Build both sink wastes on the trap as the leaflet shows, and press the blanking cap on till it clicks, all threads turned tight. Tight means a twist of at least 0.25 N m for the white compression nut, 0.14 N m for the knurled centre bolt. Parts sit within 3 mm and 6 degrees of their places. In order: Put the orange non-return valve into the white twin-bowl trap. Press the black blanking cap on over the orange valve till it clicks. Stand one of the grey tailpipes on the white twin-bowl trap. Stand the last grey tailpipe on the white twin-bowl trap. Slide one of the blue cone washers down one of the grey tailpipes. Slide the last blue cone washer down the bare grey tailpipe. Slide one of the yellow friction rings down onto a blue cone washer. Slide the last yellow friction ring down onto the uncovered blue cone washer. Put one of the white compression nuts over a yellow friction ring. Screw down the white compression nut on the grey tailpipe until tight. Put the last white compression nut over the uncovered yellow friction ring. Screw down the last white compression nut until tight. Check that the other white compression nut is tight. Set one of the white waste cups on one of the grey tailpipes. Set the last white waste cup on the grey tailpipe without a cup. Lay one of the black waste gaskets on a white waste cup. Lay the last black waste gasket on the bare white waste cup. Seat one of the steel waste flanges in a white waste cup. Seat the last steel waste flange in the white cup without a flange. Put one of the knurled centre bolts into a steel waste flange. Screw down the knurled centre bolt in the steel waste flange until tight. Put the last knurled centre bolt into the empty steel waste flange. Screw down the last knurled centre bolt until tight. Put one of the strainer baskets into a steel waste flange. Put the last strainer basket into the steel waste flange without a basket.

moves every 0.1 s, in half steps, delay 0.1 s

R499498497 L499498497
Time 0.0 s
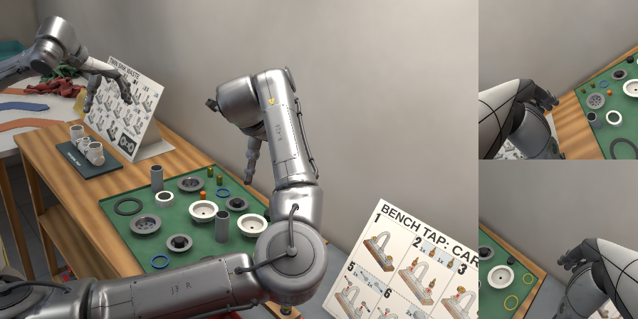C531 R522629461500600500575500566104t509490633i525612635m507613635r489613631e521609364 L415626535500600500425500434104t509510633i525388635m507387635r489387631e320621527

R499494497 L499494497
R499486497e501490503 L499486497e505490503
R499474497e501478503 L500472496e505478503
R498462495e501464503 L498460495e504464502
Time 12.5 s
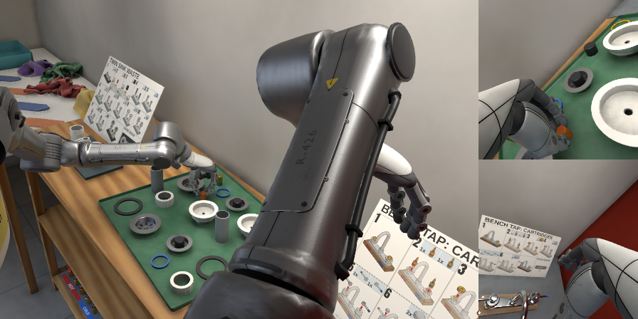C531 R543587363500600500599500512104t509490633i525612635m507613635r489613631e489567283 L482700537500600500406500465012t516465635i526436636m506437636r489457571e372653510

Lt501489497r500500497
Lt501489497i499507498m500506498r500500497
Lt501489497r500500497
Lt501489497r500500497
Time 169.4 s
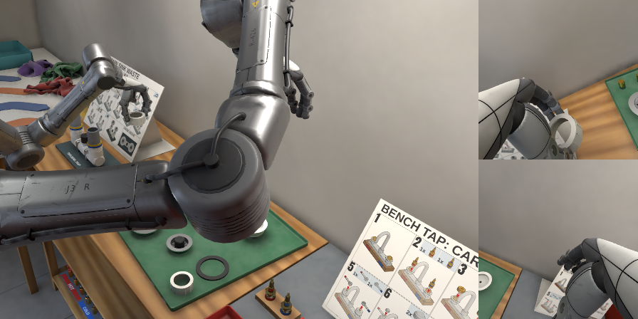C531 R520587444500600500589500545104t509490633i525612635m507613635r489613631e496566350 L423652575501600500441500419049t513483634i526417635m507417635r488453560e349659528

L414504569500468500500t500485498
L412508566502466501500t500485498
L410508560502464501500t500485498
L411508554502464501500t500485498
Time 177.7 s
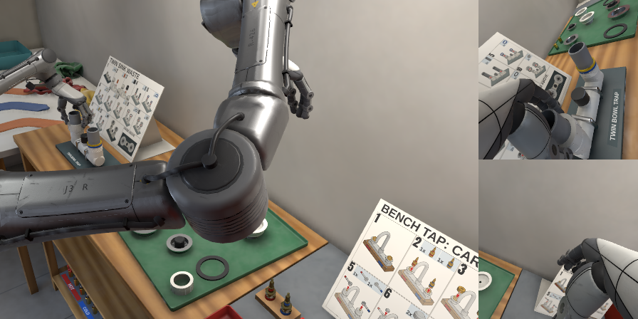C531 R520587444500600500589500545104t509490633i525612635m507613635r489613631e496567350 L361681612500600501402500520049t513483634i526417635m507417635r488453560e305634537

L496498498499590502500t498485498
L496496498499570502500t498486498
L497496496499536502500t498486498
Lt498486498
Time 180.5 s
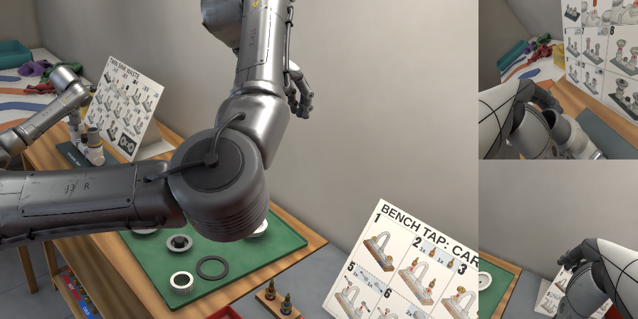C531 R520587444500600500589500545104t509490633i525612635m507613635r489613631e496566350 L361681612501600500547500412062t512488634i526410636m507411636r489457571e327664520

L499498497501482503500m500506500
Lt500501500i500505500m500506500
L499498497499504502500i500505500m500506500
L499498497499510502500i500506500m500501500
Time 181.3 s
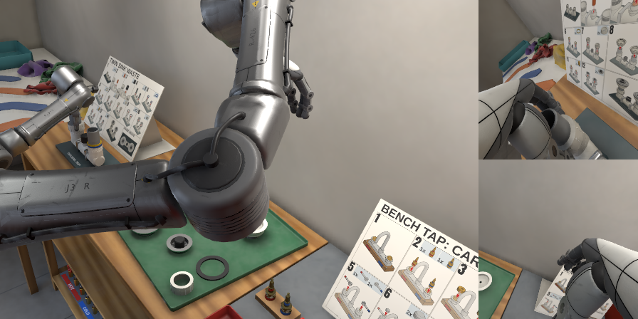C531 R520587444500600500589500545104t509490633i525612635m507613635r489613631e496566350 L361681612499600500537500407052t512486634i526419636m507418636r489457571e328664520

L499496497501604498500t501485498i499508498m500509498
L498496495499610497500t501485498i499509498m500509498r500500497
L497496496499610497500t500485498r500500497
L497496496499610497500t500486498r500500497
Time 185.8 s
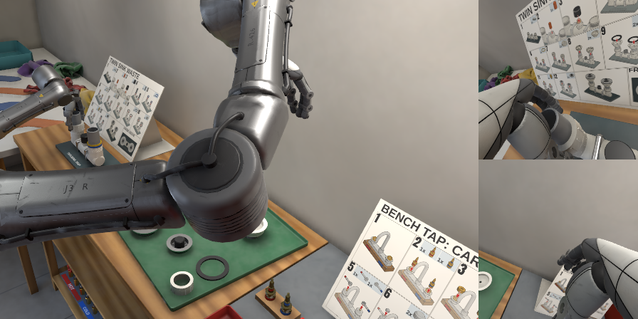C531 R520587444500600500589500545104t509490633i525612635m507613635r489613631e496567350 L360681612501600499503499400062t512488634i525410636m507410636r489456571e309657520

L502496496501422503500t500498500i500502500m500502500
L501496498501448503500t501495500i500505500m500505500
L499498497501474503500m500505500
Lt501495500i500505500m500505500
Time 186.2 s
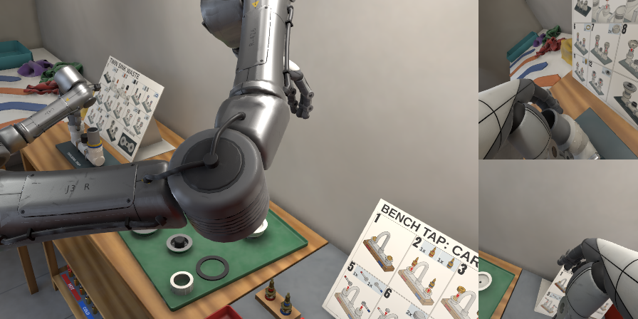C531 R520587444500600500589500545104t509490633i525612635m507613635r489613631e496567350 L361681612501600500555500416058t513486634i525412636m507412636r489456571e327662523

L497496496499500502500t500501500i500505500m500505500
L499496497499508502500t500501500i500505500m500506500
L499496497500518500500t500497500i500501500m500502499
L499498497500536500500t501490499i500502499m500503498r500500498
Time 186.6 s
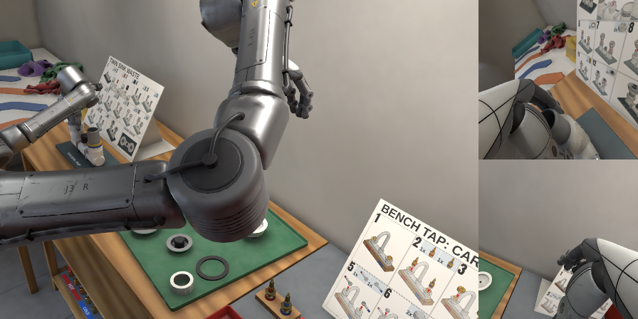C531 R520586444500600500589500545104t509490633i525612635m507613635r489613631e496567350 L361681612500600500556500417053t513486634i526417636m507417636r489456571e327661523

L500496496500556500500t501484498i499505499m500504498r500500497
L497496496500580500500t501484498i499506499m500506499r500500497e414480487
L496498498501600498500t501484498i499507499m500508499r500500497
L496496498501608498500t501485498r500500497
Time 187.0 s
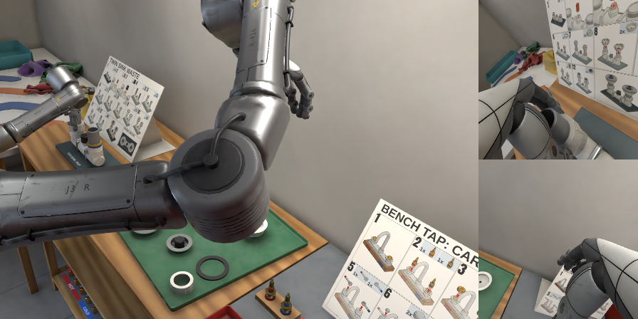C531 R520587444500600500589500545104t509490633i525612635m507613635r489613631e496567350 L361681612499600499520500402050t513483634i525418635m507417635r489456569e315660521

L496496498501610498500t501485498r500500497
L496498498499610497500t501485498r500500497
L496498498499610497500t501485498r500499497
L496498498499608497500t501485498r500499497e475422546
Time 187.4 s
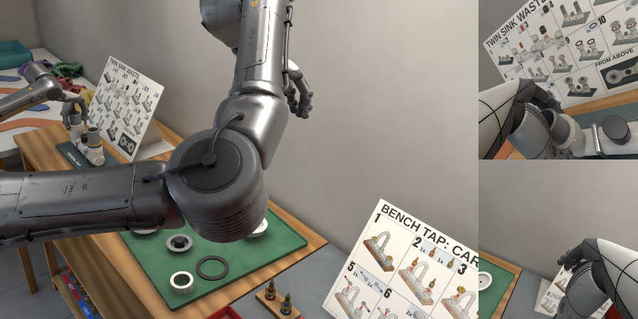C531 R520586444500600500589500545104t509490633i525612635m507613635r489613631e496567350 L361681612498600500445499417050t513484634i525418635m507417635r489456565e296647522

L496498500499608497500t501485498r500499497
L497498501499608497500t501484498
L497496501499608497500t501485498r500499498e570452572
L497496501498610499500t501485498
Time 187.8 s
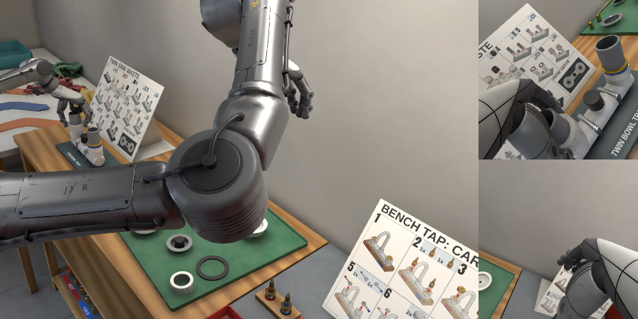C531 R520587444500600500589500545104t509490633i525612635m507613635r489613631e496567350 L361681612499600501402499480050t513483634i526418635m507417635r489455561e295632532

L499498502498608499500t501485498r500498499
L499496502497598501500t501485498
L499496502499582502500t501485498
L500494500499550502500t500486498i499508499
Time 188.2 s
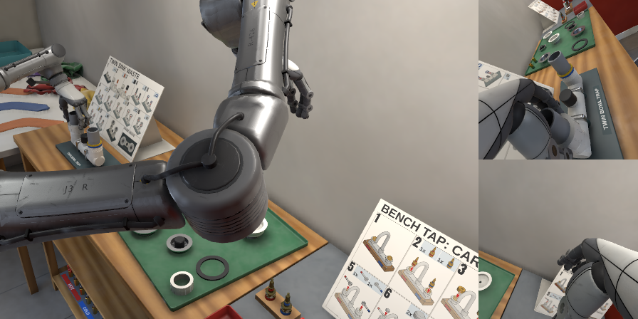C531 R520587444500600500589500545104t509490633i525612635m507613635r489613631e496567351 L361681612501600500415501553050t513483634i526417635m507417636r489453560e315624546

Lt500486498m499509498
L498496499500504500500t500487498
Lt500487498
Lt500487498
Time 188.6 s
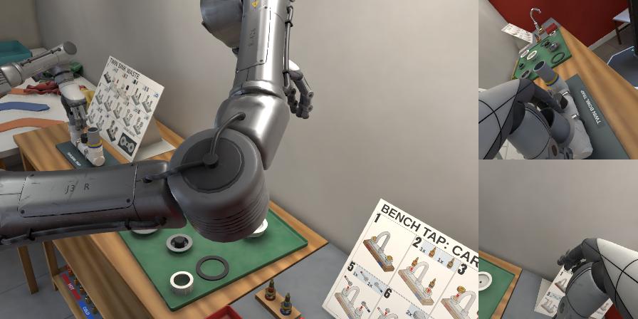C531 R520587444500600500589500545104t509490633i525612635m507613635r489613631e496567350 L361681612501600499429501570050t513482634i526417635m507416636r489453560e324621550

L499498497500500500500t500487498
Lt500487498
Lt500487498
Lt500487498
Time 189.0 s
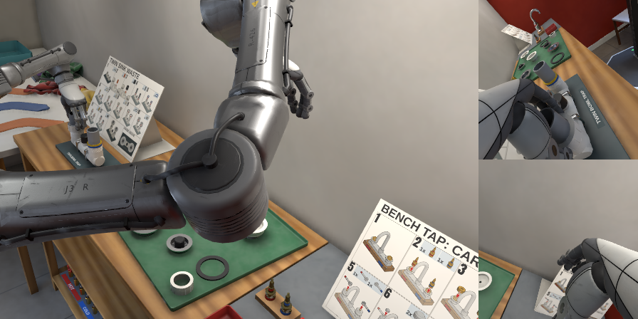C531 R520587444500600500589500545104t509490633i525612635m507613635r489613631e496567350 L361681612501600499429501570050t513482634i526417635m507416636r489453560e324621550

Lt500489499i499507499m500508498
L501496498t500495500i500503500m500503500
L503496499502498501500t500501500i500499500m500499500
L503496499502494501500
L501496498500488500500t500501500m500499500
L499498497500468500500i499500500
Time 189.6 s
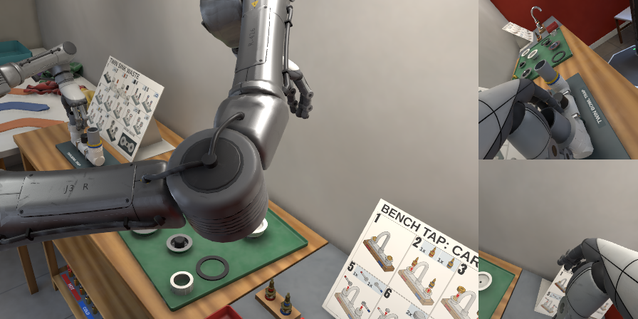C531 R520587444500600500589500545104t509490633i525612635m507613635r489613631e496567350 L361681612500600500427500568053t513484634i526415635m507414636r489453560e323621550

L499498497500442500500t500502500i500498500m500498500
L497498496500418500500t499504500i500496500m500496500r500501502
L496496495501402498500i500496500r500503506
L497496494501394498500t500502500r500503507
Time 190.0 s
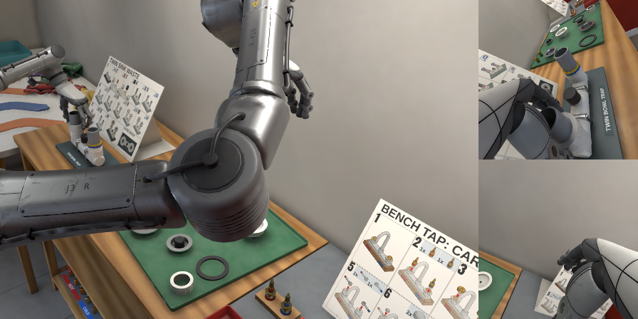C531 R520587444500600500589500545104t509490633i525612635m507613635r489613631e496567350 L361681613499600500404499529059t512487634i526412635m507412636r489454561e311625544

L498496495501392498500r500502507
L500498496502392496500m500500499r500501505e437540436
L502498496504392497500r500500504
L502498496504392497500e494566449
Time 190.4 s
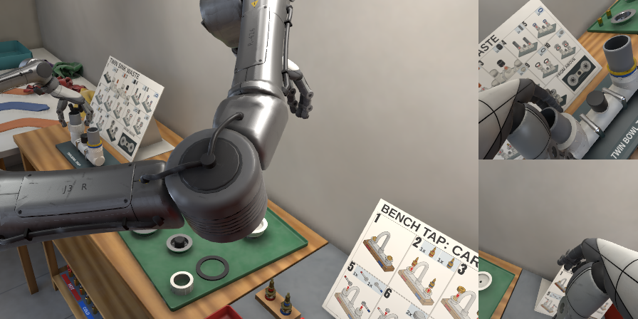C531 R520586444500600500589500545104t509490633i525612635m507613635r489613631e496567350 L361681612499600499412499453061t512488634i526410635m507411635r489457570e293632531

L502498496503392499500
L502498496503392499500
L501498498502392501500
L501498498502392501500
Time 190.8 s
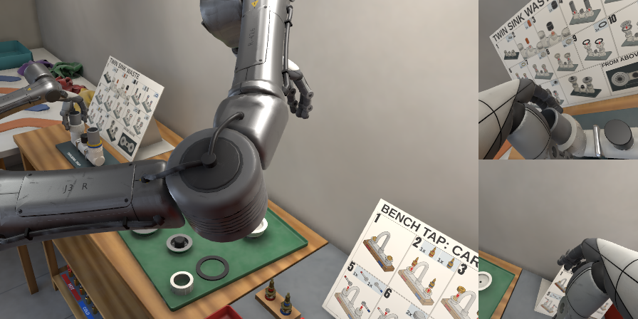C531 R520587444500600500589500545104t509490633i525612635m507613635r489613631e496567350 L361681612501600499470499405061t512488634i526410635m507411635r489456571e295646522

L501498498503392504500
L502498496501402503500
L502496496501418503500t500499500i500501500m500501500
L500496496501444503500t501495500i500505500m500504500
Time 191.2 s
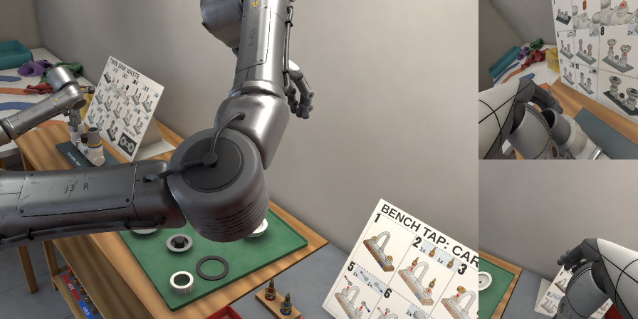C531 R520587444500600500589500545104t509490633i525612635m507613635r489613631e496566350 L361681612501600500541499409061t512488634i526410635m507411635r489456571e314657523

L499496497501470503500m500505500
Lt501495500i500505500m500505500
Lt500501500i500505500m500505500
L499498497499506502500i500505500m500505500
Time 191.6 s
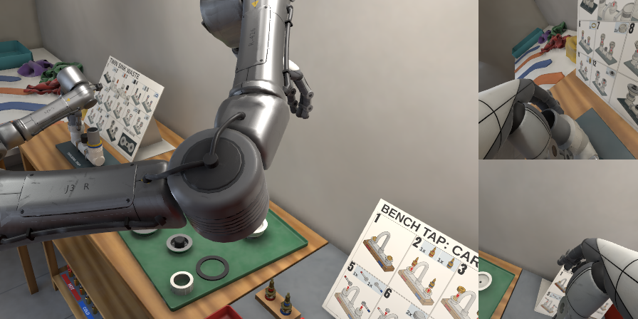C531 R520586444500600500589500545104t509490633i525612635m507613635r489613631e496566350 L361681612501600500558500418053t513485634i526416635m507416635r489456571e323659525

L499498497499514502500i500505500m500499500
L499498497500532500500t500495500i500502500m500501500
L500498496500552500500t501489499i499504499m500503499r500500498
L498496495500576500500t501484499i499507499m500507499r500500497
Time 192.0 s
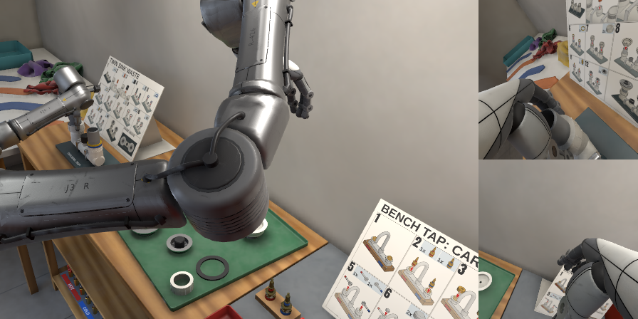C531 R520587444500600500589500545104t509490633i525612635m507613635r489613631e496566350 L361681612500600500544500410052t513485634i526418636m507417635r489456571e320658524

L497496496501596498500t501485498r500500497e402464487
L497496496501608498500t501485498i499509498m500508498r500500497
L497498496501610498500t501485498i499509499r500500497
L496498498499608497500t500486498r500500497
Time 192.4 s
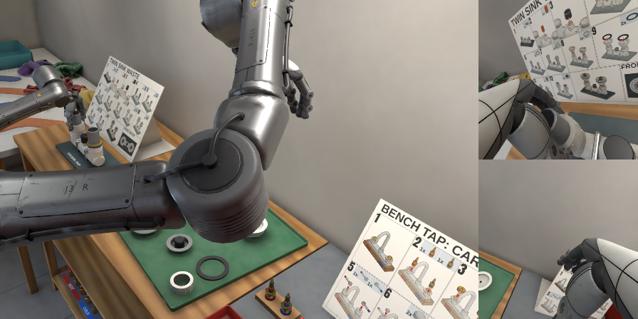C531 R520586444500600500589500545104t509490633i525612635m507613635r489613631e496567350 L361681612499600500476500403050t513483634i526418635m507417635r489456567e301651522

L496496498499608497500t500485498r500500497
L496498498499610497500t500485498r500499497e476418544
L496498498499608497500t500485498r500499497
L496498500499608497500t500485498r500499497
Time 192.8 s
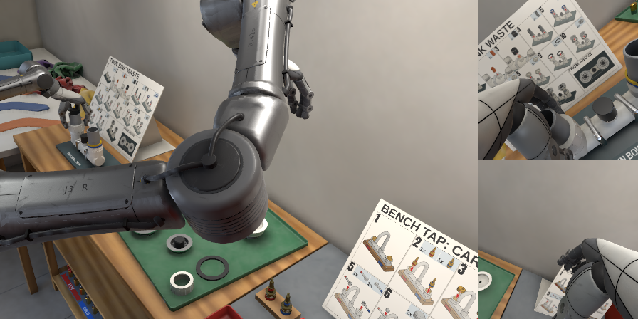C531 R520587444500600500589500545104t509490633i525612635m507613635r489613631e496567350 L361681612499600500414499449049t513484634i526418636m507418635r489456563e290634527

L497496501499610497500t500485498r500499498
L497496501498610499500t500485498
L497496501498610499500t500485498r500498499
L497496501500600500500t500486498
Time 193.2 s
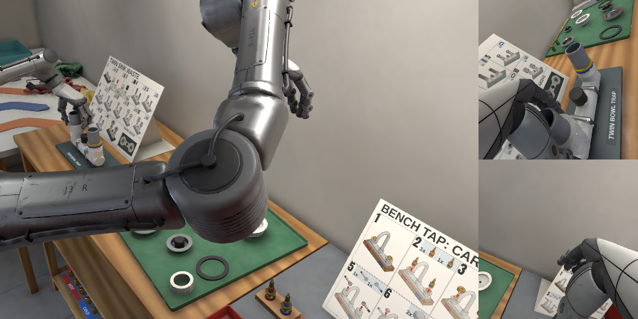C531 R520586444500600500589500545104t509490633i525612635m507613635r489613631e496567350 L361681612500600500403500525049t513483634i526418636m507418635r489454561e302625540

L499496502500588500500t500486498
L498494499499558502500t500487498i499510498
L498494499t500487498
Lt500487498
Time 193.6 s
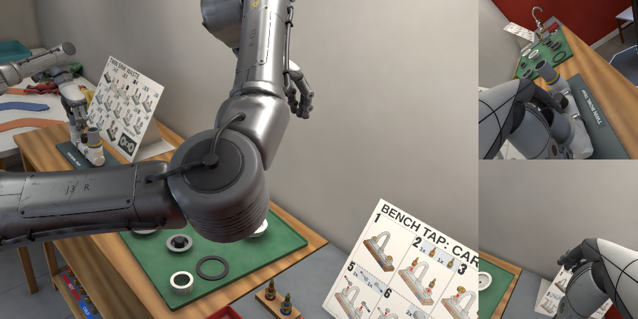C531 R520587444500600500589500545104t509490633i525612635m507613635r489613631e496567350 L361681612501600500428501570049t513482634i526417636m507417635r489453560e322620550

Lt499487498
L497496496500500500500t499487498
Lt499487498
Lt499487498
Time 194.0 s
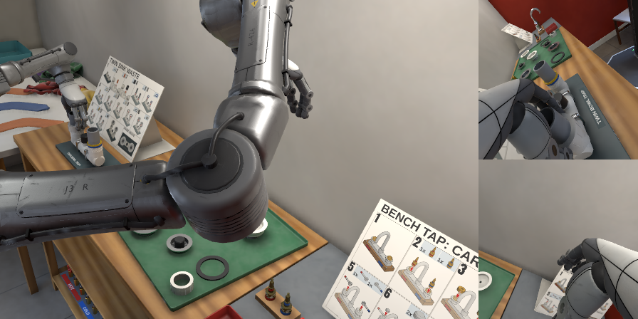C531 R520586444500600500589500545104t509490633i525612635m507613635r489613631e496567350 L361681612501600499429501570049t513483634i527417635m507417635r489453560e323620550

L499496497t499487498
Lt499487498
Lt499487498
Lt499487498
Lt499487498
Lt499487498
Lt500493499i499506499m500504499
L498496499t500499500i500501500m500501500
L498496499502496501500t500501500i500499500m500499500
L498496499502492501500
L496496498500478500500t500501500i500499500m500499500
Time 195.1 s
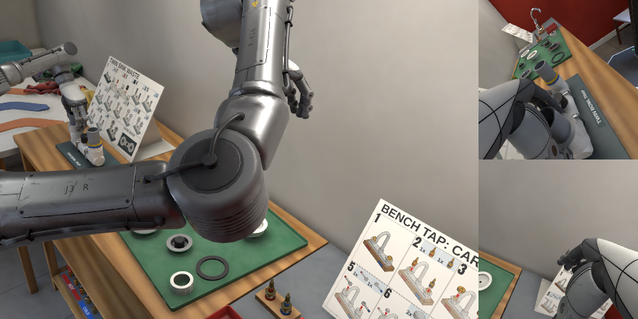C531 R520587444500600500589500545104t509490633i525612635m507613635r489613631e496567350 L361681612500600500428500569051t513484634i527416636m507416635r489453560e323620550

L499496497500454500500t500502500
L497498496500428500500t499505500i500496500m500496500
L497498494501408498500t499504500i499495500m500495500r500502505
L497496494501396498500m500496500r500503507
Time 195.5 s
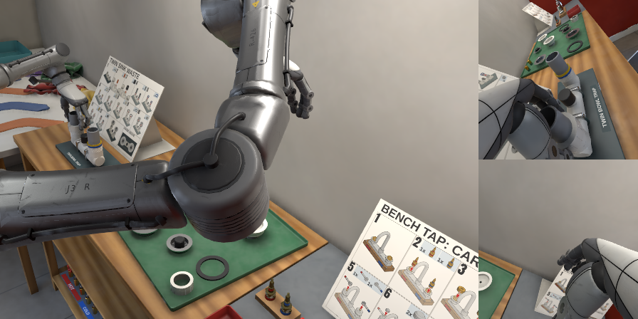C531 R520587444500600500589500545104t509490633i525612635m507613635r489613631e496567350 L361681613499600500410499544056t513486634i527414636m507414635r489453560e312622546

L498496495501390498500i499499500r500503507
L500498496503390499500r500501506
L500500496504392497500e442530443
L503496495505394496500t500499500r500500503
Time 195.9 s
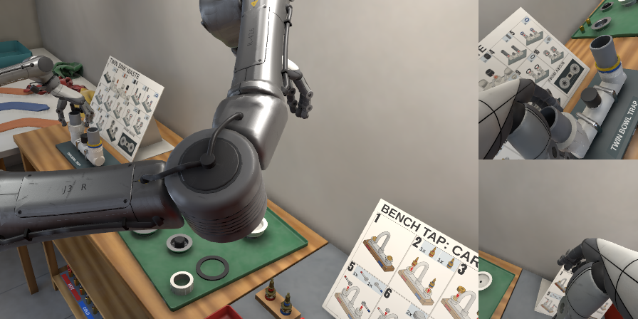C531 R520586444500600500589500545104t509490633i525612635m507613635r489613631e496567350 L360681612498600499405497469062t512488634i526410636m507410635r489456568e291626533

L503496495504392497500
L502498496504392497500e535586469
L501498498503392499500
L501498498502392501500
